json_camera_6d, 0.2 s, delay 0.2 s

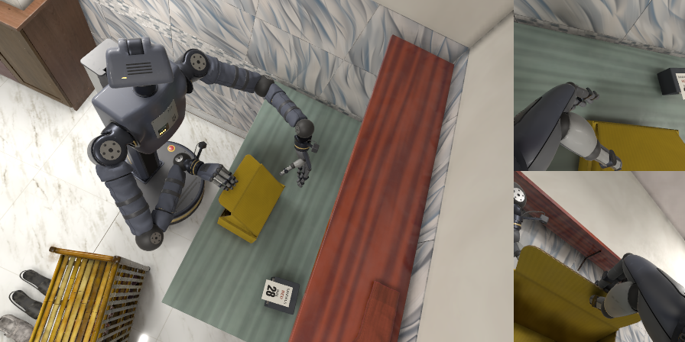R -88 41 1198, 79 56 25, 42 -20 -88, 0, tips 15 37 124, 21 50 126, 4 51 124, -13 51 122, -27 52 110. L 145 33 1300, -61 75 26, -73 -40 -56, 96, tips 15 12 123, 21 -105 125, 4 -106 126, -13 -107 122, -27 -101 104. Base. Camera 2190, 18 -35 -92
{"right": {"position": [-0.088, 0.041, 1.198], "rotation": [0.447, -0.801, 0.398, 0.422, -0.204, -0.883], "gripper": 0.000, "thumb": [0.015, 0.037, 0.124], "index": [0.021, 0.050, 0.126], "middle": [0.004, 0.051, 0.124], "ring": [-0.013, 0.051, 0.122], "little": [-0.027, 0.052, 0.110]}, "left": {"position": [0.145, 0.033, 1.300], "rotation": [0.313, 0.526, -0.790, -0.727, -0.403, -0.556], "gripper": 0.096, "thumb": [0.015, 0.012, 0.123], "index": [0.021, -0.105, 0.125], "middle": [0.004, -0.106, 0.126], "ring": [-0.013, -0.107, 0.122], "little": [-0.027, -0.101, 0.104]}, "base": [0.000, 0.000, 0.000]}

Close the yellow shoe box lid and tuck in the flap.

{"right": {"position": [-0.088, 0.041, 1.198], "rotation": [0.448, -0.803, 0.393, 0.418, -0.200, -0.886], "gripper": 0.000, "thumb": [0.016, 0.055, 0.117], "index": [0.021, 0.041, 0.122], "middle": [0.004, 0.049, 0.123], "ring": [-0.012, 0.050, 0.121], "little": [-0.027, 0.050, 0.109]}, "left": {"position": [0.104, 0.098, 1.290], "rotation": [0.175, 0.658, -0.733, -0.559, -0.546, -0.624], "gripper": 0.096, "thumb": [0.015, 0.012, 0.123], "index": [0.021, -0.105, 0.124], "middle": [0.004, -0.106, 0.126], "ring": [-0.013, -0.107, 0.122], "little": [-0.028, -0.104, 0.102]}, "base": [0.000, 0.000, 0.000]}
